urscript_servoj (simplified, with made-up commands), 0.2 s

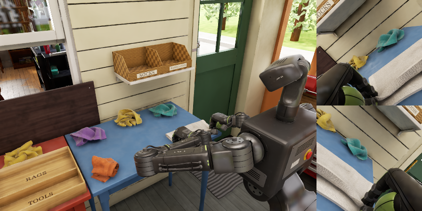R joints 43 35 -66 138 -7 -98 69, 434 -92 828, 45 1 -89, 89 1 45, 0, tips 15 33 124, 21 47 125, 7 45 124, -13 47 121, -28 49 109. L joints 71 49 -95 141 2 -92 93, 438 140 830, 47 1 -88, -88 0 -47, 0, tips 15 -37 125, 22 -49 125, 5 -49 126, -13 -47 122, -28 -49 110. Torso joints 291. Base. Camera -293 742 1536, 75 -48 -46, -55 -84 -2
right: servoj([0.7425, 0.6044, -1.1556, 2.4109, -0.1160, -1.7097, 1.2116])
right: rq_move(255)
right: set_thumb([0.015, 0.033, 0.124])
right: set_index([0.021, 0.047, 0.125])
right: set_middle([0.007, 0.045, 0.124])
right: set_ring([-0.013, 0.047, 0.121])
right: set_little([-0.028, 0.049, 0.109])
left: servoj([1.2377, 0.8561, -1.6657, 2.4609, 0.0279, -1.6088, 1.6268])
left: rq_move(255)
left: set_thumb([0.015, -0.037, 0.125])
left: set_index([0.022, -0.049, 0.125])
left: set_middle([0.005, -0.049, 0.126])
left: set_ring([-0.013, -0.047, 0.122])
left: set_little([-0.028, -0.049, 0.110])
set_torso([0.291])
set_base([0.000, 0.000, 0.0000])

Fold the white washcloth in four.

right: servoj([0.7261, 0.6077, -1.1731, 2.4167, -0.1526, -1.7046, 1.2213])
right: set_thumb([0.018, 0.063, 0.111])
right: set_index([0.019, 0.030, 0.116])
right: set_middle([0.005, 0.038, 0.120])
left: servoj([1.2169, 0.8560, -1.6809, 2.4727, -0.0149, -1.6210, 1.6394])
left: set_thumb([0.019, -0.072, 0.109])
left: set_index([0.018, -0.032, 0.117])
left: set_middle([0.005, -0.040, 0.121])
set_base([0.000, 0.000, -0.0002])
